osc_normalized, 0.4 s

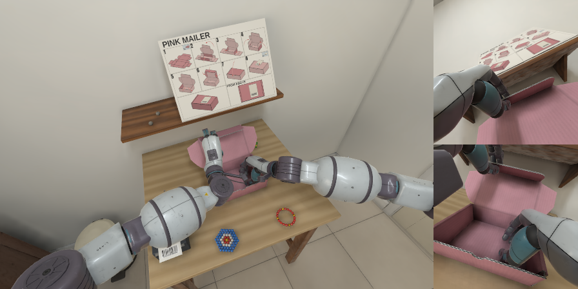R 753 -96 804, 12 36 -93, 99 -2 12, 24, tips 24 39 152, 30 83 154, 6 82 152. L 882 2 976, 87 -16 -46, -47 -1 -88, 2, tips 22 -50 150, 29 -73 155, 6 -74 154. Base. Camera 293 122 1551, 68 -16 -71, -33 -94 -11

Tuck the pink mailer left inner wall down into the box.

[0.000, 0.000, 0.000, 0.000, 0.000, 0.000, 0.51, 0.000, 0.000, 0.000, 0.000, 0.000, 0.000, -0.001, -0.006, -0.001, -0.092, -0.008, 0.121, -0.005, 0.140, 0.000, 0.58, -0.006, 0.083, 0.017, 0.004, -0.079, 0.004, -0.001, -0.072, 0.003, 0.000, 0.000, 0.000]
